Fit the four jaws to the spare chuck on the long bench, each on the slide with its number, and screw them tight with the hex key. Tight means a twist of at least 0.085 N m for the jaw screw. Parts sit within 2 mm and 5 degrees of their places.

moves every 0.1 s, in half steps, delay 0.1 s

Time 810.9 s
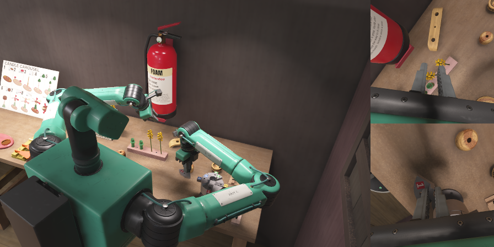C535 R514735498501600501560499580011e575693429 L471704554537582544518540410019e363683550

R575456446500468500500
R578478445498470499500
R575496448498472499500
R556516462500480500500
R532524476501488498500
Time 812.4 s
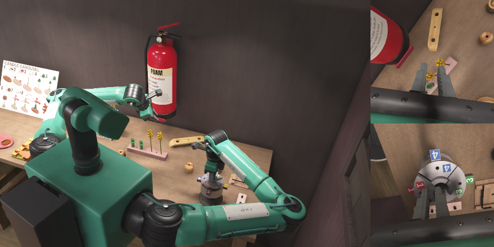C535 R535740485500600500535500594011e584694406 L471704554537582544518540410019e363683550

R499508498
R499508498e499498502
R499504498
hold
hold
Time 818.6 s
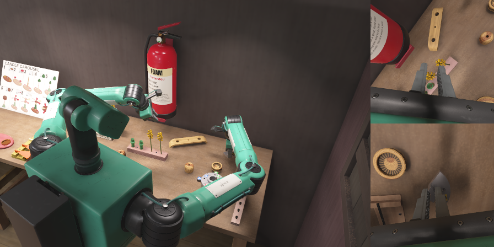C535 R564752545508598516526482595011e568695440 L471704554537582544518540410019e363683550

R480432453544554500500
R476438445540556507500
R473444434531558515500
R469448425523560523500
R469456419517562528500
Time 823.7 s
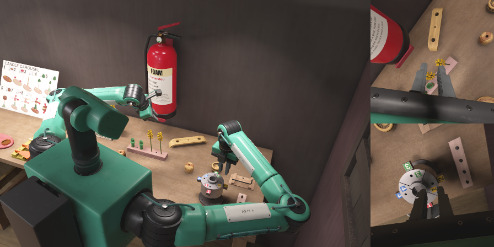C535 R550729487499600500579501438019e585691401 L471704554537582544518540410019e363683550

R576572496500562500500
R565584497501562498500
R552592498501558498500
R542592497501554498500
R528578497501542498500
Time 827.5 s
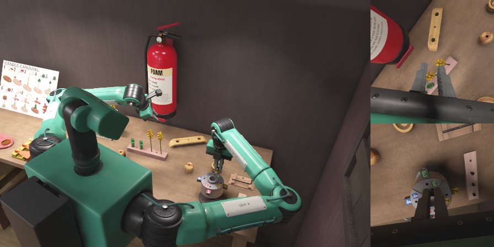C535 R541733497500600500593500462008e581692415 L471704554537582544518540410019e363683550

R492518500500492500500
hold
hold
R501498498
hold
hold
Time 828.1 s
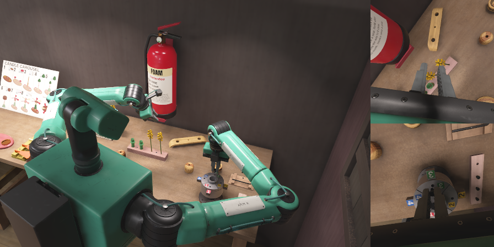C535 R540736498500600500594500466008e581693415 L471704554537582544518540410019e363683550

hold
R501498496
hold
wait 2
R499510498
R499520498
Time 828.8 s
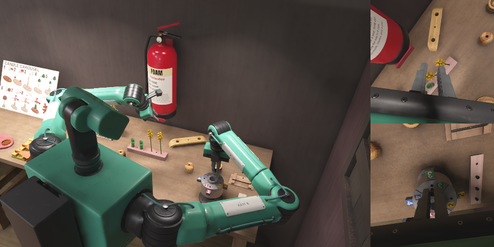C535 R540737497500600500594500466008e581694415 L471704554537582544518540410019e363683550

R501522498
R501518498502502501500
R499516498
R499514498
hold
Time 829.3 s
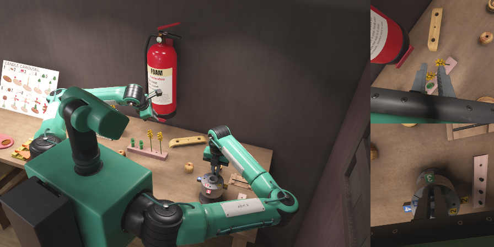C535 R540742497500600501594500465008e581696414 L471704554537582544518540410019e363683550

hold
R499500498500500500511
hold
hold
hold
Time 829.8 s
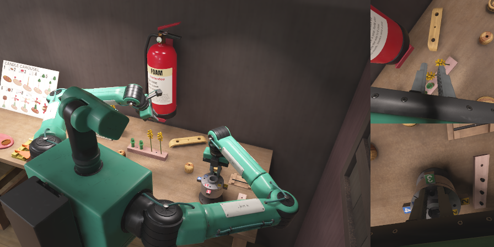C535 R540742497500600500594500465019e581697414 L471704554537582544518540410019e363683550

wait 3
R501480498500498500500
R503462497500494500500
R516452486500484500500
R535452472500474500500
R559464454500460500500
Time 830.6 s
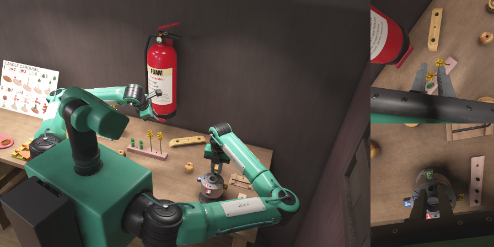C535 R542735496500600500596500473019e583692411 L471704554537582544518540410019e363683550

R574482444500448500500
R579508441500444500500
R574532444498442499500
R563558451498440499500e508506436
R550578462500440500500
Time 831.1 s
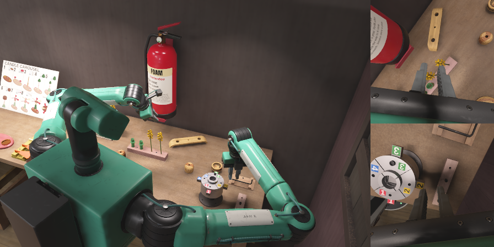C535 R561736482500600500598500521019e587691391 L471704554537582544518540410019e363683550

R534588474500444500500
R519590484500448500500
R508576492500460500500
R503554497501474498500
R499528498501486498500
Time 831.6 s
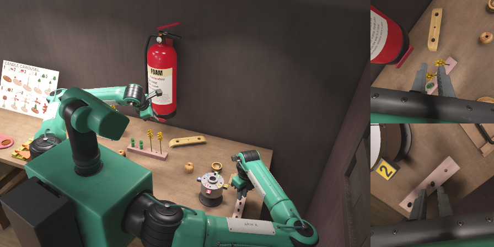C535 R569758477499600500579501561019e586697385 L471704554537582544518540410019e363683550

hold
hold
hold
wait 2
R496498499
R496496501
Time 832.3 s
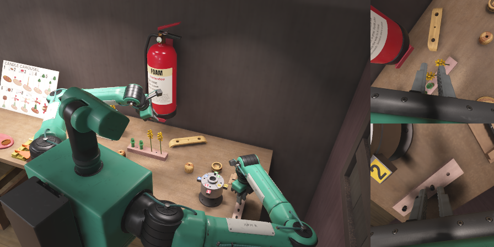C535 R568761477500600500577500564019e586698385 L471704554537582544518540410019e363683550

hold
hold
hold
R501510498
R501520498
R499524498
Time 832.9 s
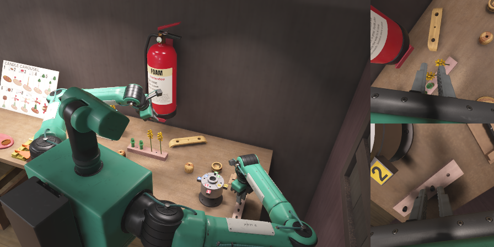C535 R568762477500600500577500564019e586699386 L471704554537582544518540410019e363683550

R498520499
R500512500
hold
hold
hold
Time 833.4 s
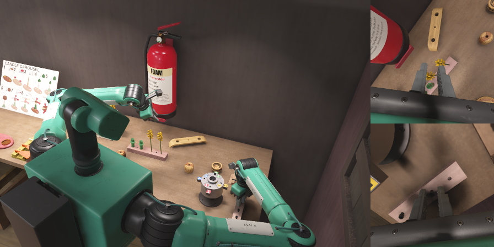C535 R569766477500600500577500564019e586700386 L471704554537582544518540410019e363683550

R499498498500500500481
hold
hold
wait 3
R498474499
R496446499500496500500
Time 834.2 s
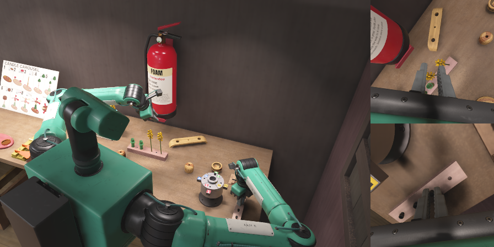C535 R569766477500600500577500564008e586699386 L471704554537582544518540410019e363683550

R489416503500486500500
R478400506500480500500
R461396512500476500500
R443404517500472500500e501466542
R427418523498472499500e498468558
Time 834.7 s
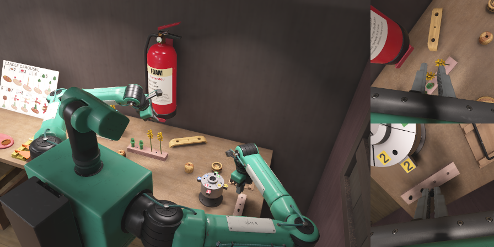C535 R563742479500600501566500575008e587691390 L471704554537582544518540410019e363683550

R415432530498472499500
R405454534500472500500
R399470536500472500500
R401494535500474500500
R410514531500478500500
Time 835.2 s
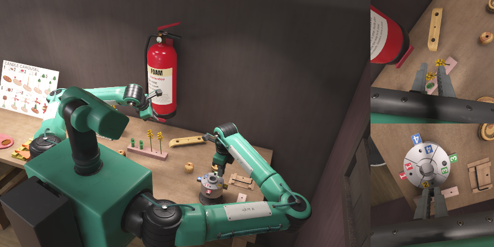C535 R539729488500600500544500590008e583688410 L471704554537582544518540410019e363683550

R438530520501486502500
R469536508501492502500
R490524499
R499508498500498500500
hold
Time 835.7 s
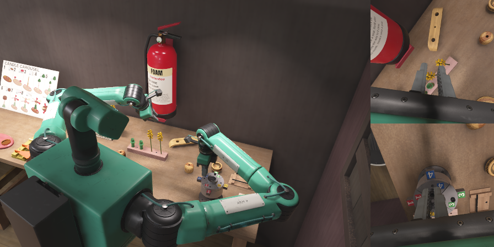C535 R528736492500600500535500594008e581692416 L471704554537582544518540410019e363683550

hold
R498510499
R500520500
R501522498
R501516498
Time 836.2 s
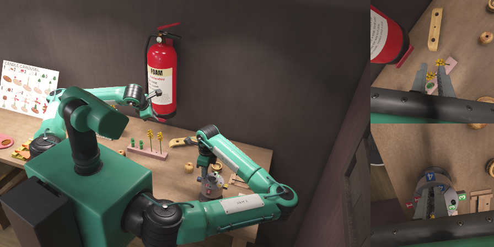C535 R528739492500600500535500594008e581693416 L471704554537582544518540410019e363683550

R499514498
R499514498
hold
R500502500
hold
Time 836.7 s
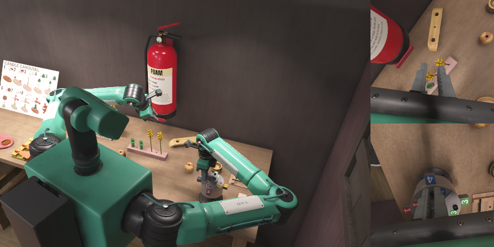C535 R528742492500600500535500594008e581695416 L471704554537582544518540410019e363683550

hold
R500502500502500501511
hold
R499500498
hold
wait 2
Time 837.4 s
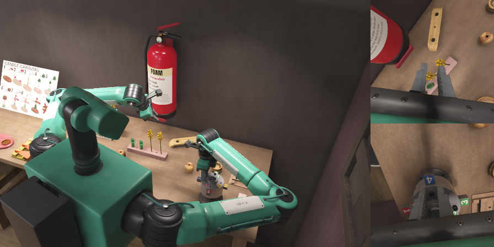C535 R528742492500600500535500594019e581695416 L471704554537582544518540410019e363683550

R499476498
R501452496
R511430491
R524424482
R541440472
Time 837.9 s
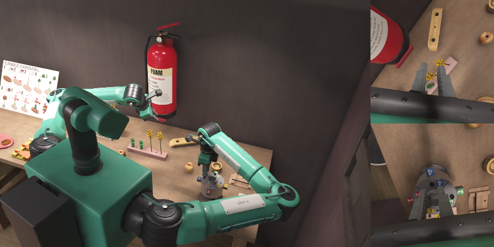C535 R530730490500600501535500594019e582689414 L471704554537582544518540410019e363683550

R556468462
R570502451498500499500
R577526447
R577546447e513508414
R574558450
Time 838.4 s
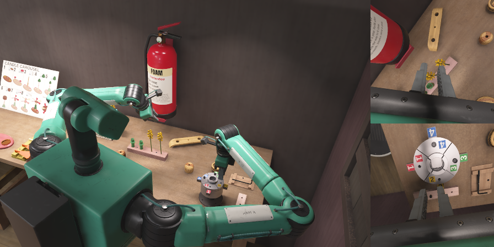C535 R548731479500600500535500594019e587688395 L471704554537582544518540410019e363683550

R566568456
R559576460
R549584466
R539586471
R524576482
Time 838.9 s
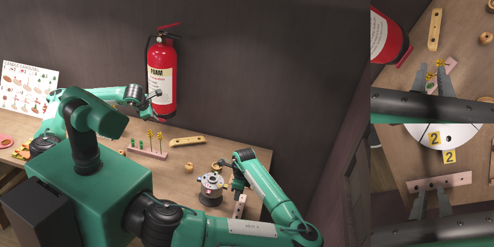C535 R563752469500600500535500594019e587694379 L471704554537582544518540410019e363683550

R511556491
R503530497
hold
hold
hold
R496508499
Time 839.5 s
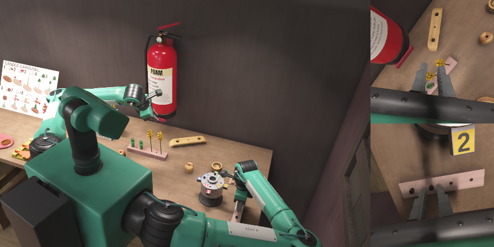C535 R565761468500600500535500594019e586696377 L471704554537582544518540410019e363683550

R496518499
R497524497
R499520498
R498512499
R498502499
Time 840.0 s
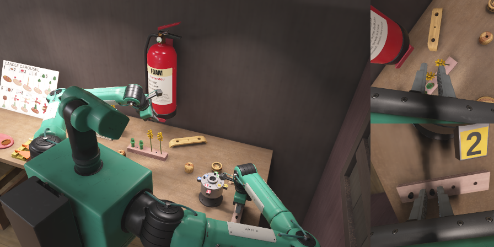C535 R565765467500600500535500594019e586698377 L471704554537582544518540410019e363683550

hold
hold
R499498498500500500481
hold
hold
hold
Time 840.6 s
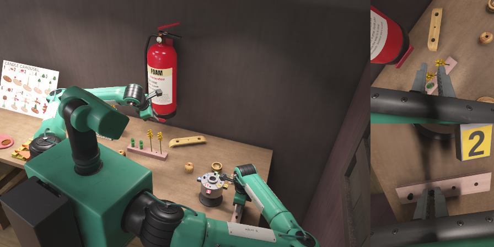C535 R565766467500600500535500594009e586698377 L471704554537582544518540410019e363683550

hold
hold
R498478499
R498454501
R490428506
R482412512e506468522
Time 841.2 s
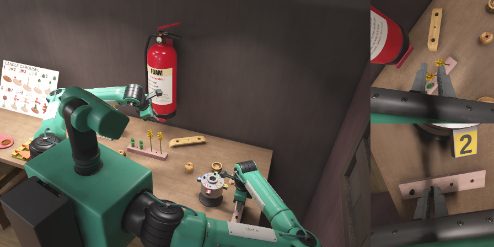C535 R564757468500600500535500594009e586696378 L471704554537582544518540410019e363683550

R471408523
R461414535
R450426544
R442436550
R442456550
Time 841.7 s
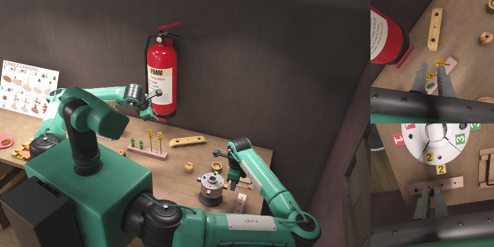C535 R554736478500600500535500594009e587690392 L471704554537582544518540410019e363683550

R446476545
R465498530
R481514516
R493514504
hold
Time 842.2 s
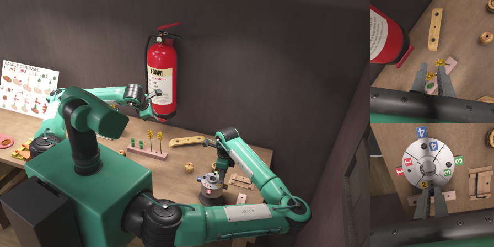C535 R546736486500600500535500594009e585691402 L471704554537582544518540410019e363683550

R499500498
hold
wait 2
R501498496
hold
hold
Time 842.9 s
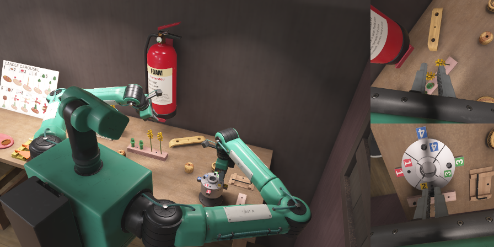C535 R546736485500600500535500594009e585691402 L471704554537582544518540410019e363683550

hold
R498510499501498498500
R496520499
R496522499
R499516498
R499514498
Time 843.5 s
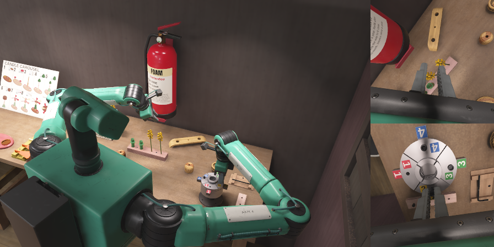C535 R545740485500600500534500594009e585692402 L471704554537582544518540410019e363683550

R501514498
hold
hold
R499502498500500500510
hold
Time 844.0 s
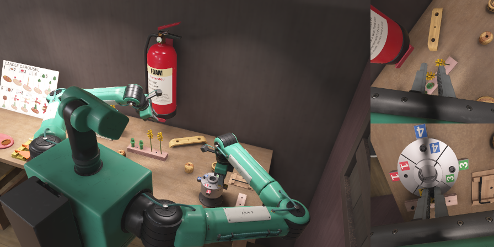C535 R545742485500600500534500594009e585693401 L471704554537582544518540410019e363683550

hold
hold
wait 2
R501478498
R501458496501494498500
R506448487501484498500
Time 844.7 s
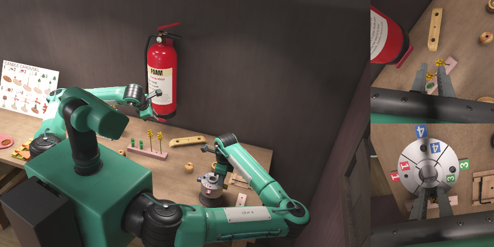C535 R546739485500600500534500594019e585692401 L471704554537582544518540410019e363683550

R511454474500474500500
R522472458500466500500
R533498443500458500500
R537526434500448500500
R540544430498442501500
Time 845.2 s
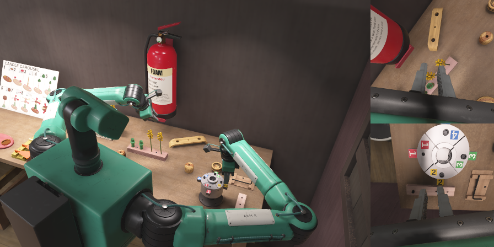C535 R551733476501600501504499600019e587689387 L471704554537582544518540410019e363683550

R537558435498438499500
R533568443498438499500e498504433
R526576453500440500500e495508445
R521578462500446500500
R511568474500458500500
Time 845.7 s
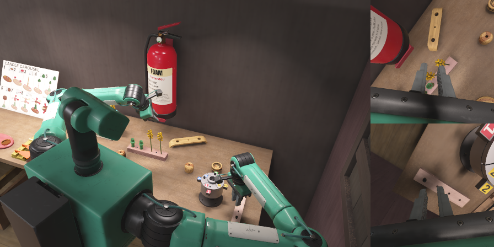C535 R560751461500600501451499587019e586692370 L471704554537582544518540410019e363683550

R506550487500472500500
R501524498500486500500
R498506499
hold
hold
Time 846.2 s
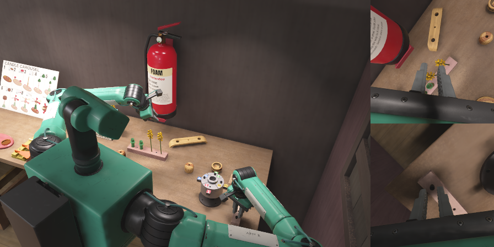C535 R562760458500600500436500577019e586693369 L471704554537582544518540410019e363683550

hold
hold
hold
R498498501
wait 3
R499510498
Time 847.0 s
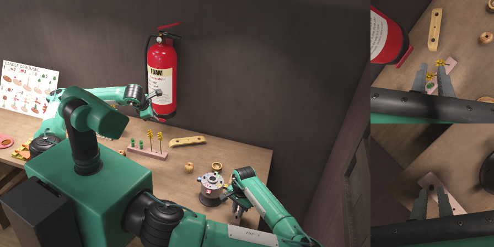C535 R562760458500600500436500577019e586693369 L471704554537582544518540410019e363683550

R499520498
R499524498
R498522499
R498514499
hold
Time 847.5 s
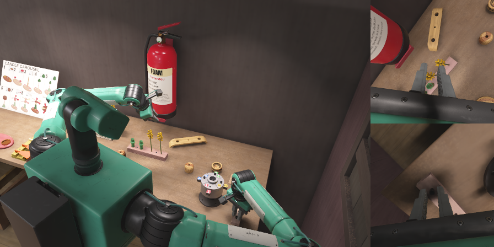C535 R562766458500600500436500577019e586695369 L471704554537582544518540410019e363683550

hold
hold
R499498498499500498481
hold
R498498499500500500500
hold
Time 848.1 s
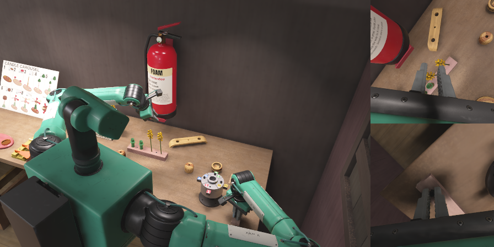C535 R562766458501600500436501577009e586696370 L471704554537582544518540410019e363683550

hold
hold
R498472499500496500500
R494444500500492500500
R483416508500484500500
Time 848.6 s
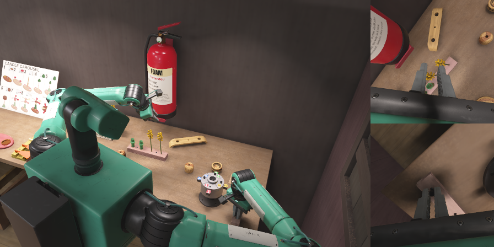C535 R561760458500600500434500575009e586694369 L471704554537582544518540410019e363683550

R470402519500474500500
R455402533500468500500
R442412544498466499500e508476575
R427428552498464499500
R420442557500464500500
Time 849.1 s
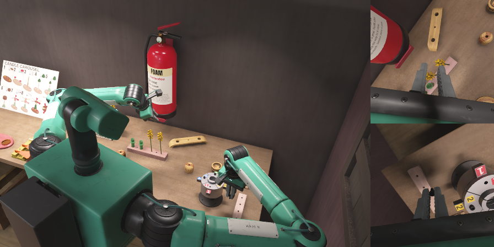C535 R547736470501600500414500551009e587688384 L471704554537582544518540410019e363683550

R420464557500468500500
R427484552500474500500
R450508536500482500500
R474524518500490500500
R491520504
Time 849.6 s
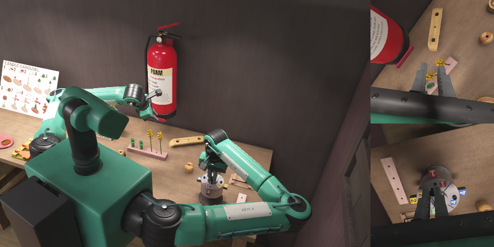C535 R533735480501600499406501535009e585689403 L471704554537582544518540410019e363683550

hold
R501498498502500501500
hold
R498500499
R499510498
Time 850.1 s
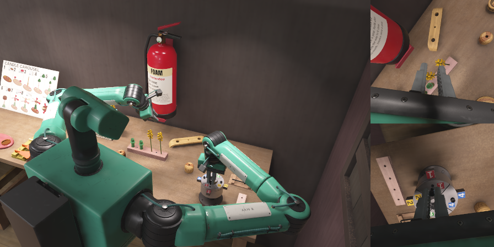C535 R533736480500600500406500535009e585690403 L471704554537582544518540410019e363683550

R499518498
R499520498
R498518499
R498516499
R499512498
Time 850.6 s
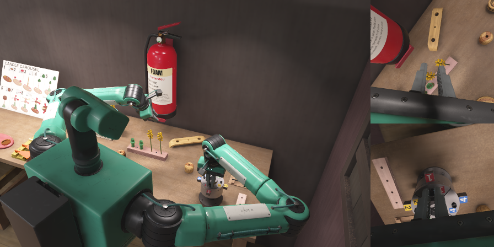C535 R533741480500600500406500535009e585692403 L471704554537582544518540410019e363683550

R501506498
hold
hold
R498500499499500502510
hold
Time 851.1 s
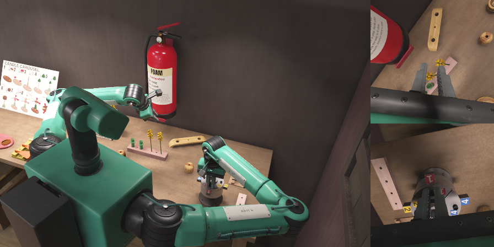C535 R533742480500600500406500535019e585692403 L471704554537582544518540410019e363683550

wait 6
R499500496
hold
hold
hold
R499480498501506498494
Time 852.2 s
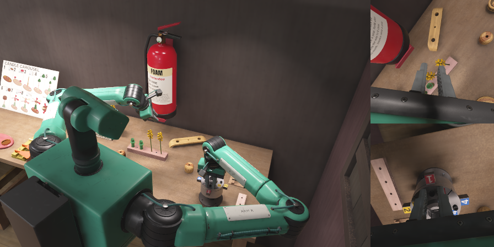C535 R533742480500600500406500535019e585693402 L471704554537582544518540410019e363683550

R501462498502514499500
R507458504504536499500
R516466511506556500500e502482499
R522476517508566500500
R526482518508568500500
